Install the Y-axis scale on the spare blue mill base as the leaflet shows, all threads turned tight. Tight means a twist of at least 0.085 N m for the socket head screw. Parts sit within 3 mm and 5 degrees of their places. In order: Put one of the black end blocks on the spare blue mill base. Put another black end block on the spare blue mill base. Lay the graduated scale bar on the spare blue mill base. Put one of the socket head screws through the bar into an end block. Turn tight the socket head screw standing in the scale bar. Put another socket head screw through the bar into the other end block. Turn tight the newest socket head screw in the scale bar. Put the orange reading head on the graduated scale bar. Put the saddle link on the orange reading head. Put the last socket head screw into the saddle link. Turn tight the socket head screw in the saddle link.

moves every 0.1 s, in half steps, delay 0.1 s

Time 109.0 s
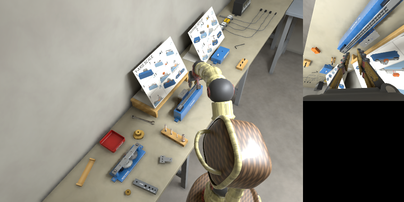C549 R550824574494590544401500487025e563713450

B499487500
B498480500
B498474500
R502498498 B497467500
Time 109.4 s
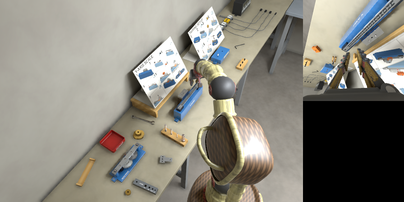C549 R554824578494590544401500487025e565713454

B497461500
B496456500
B496451500
B495447500
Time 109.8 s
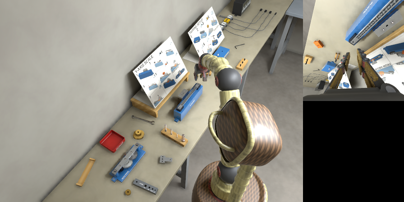C549 R563824591494590544401500487025e574713466

B495443499
B495441499
B495439500
B494438500
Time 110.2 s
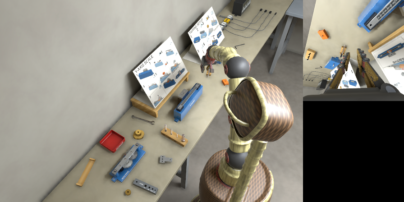C549 R578824613494590544401500487025e590713489

B494437500
B494437500
B495438500
B495441500
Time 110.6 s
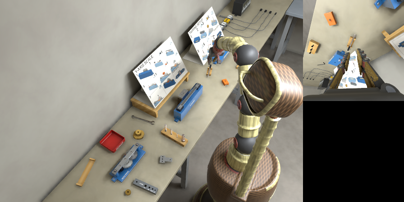C549 R591824631494590544401500487025e601713505

B495444499
B495447500
B496451500
B496456500
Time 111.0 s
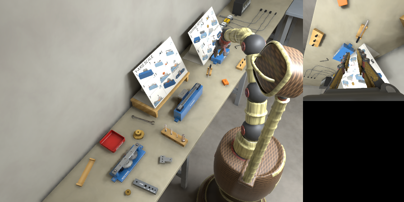C549 R605824651494590544401500487025e617713527

B496462499
B497468500
B498474500
B499481500
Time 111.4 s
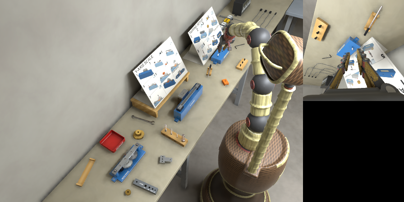C549 R613824661494590544401500487025e624713536

B499488500
hold
hold
hold
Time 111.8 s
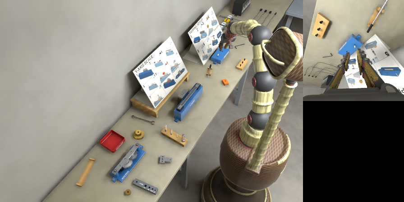C549 R615824665494590544401500487025e627713541

R521496492498492496500
R548500487495484489497
R577498478491476485500
R592498469488468481496
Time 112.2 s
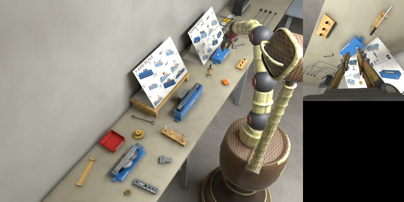C549 R622824662495591541403505478025e630712540

R602502466486460478500
R602514466480454476496
R590534469472448477500
R571554475466442480500
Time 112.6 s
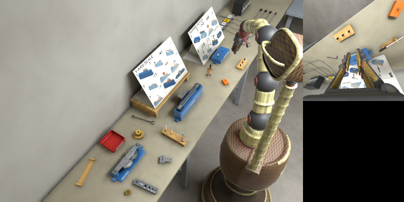C549 R640826657498595530413513452020e635713541

R546570483461444484500
R527574489463450488500
R513564491473464493500
R507548493484478498500
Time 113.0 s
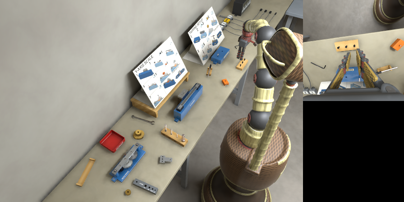C549 R649840654500600505438503422020e639723554

R503530492494492499500
R501520494
R500510498
hold
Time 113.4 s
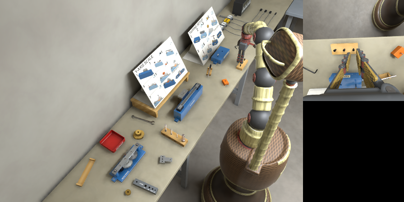C549 R649847653500600500443500418020e640728560

hold
hold
hold
R501514494
R501532494
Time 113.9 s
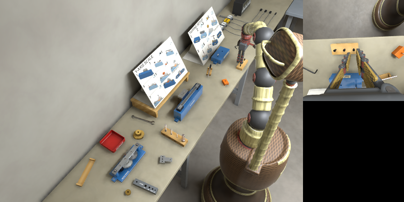C549 R649848654500600500443500418020e640728560

R501540494
R500530498
R500514496
R500502496
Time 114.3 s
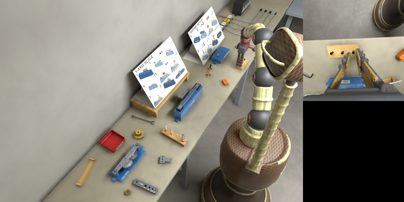C549 R649856653500600500443500418020e640731563

hold
R500496496500500500480
R500496498
hold
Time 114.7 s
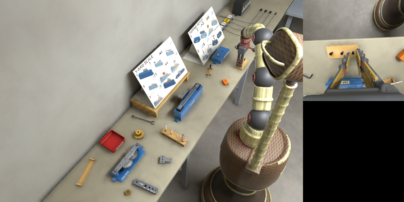C549 R649855653500600500443500418020e640731563

hold
hold
hold
hold
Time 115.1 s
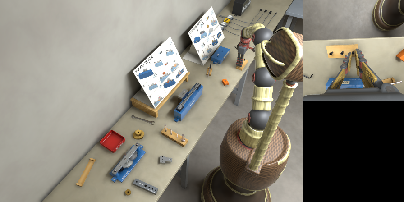C549 R649855653500600500443500418009e640731563

hold
hold
hold
R502492498
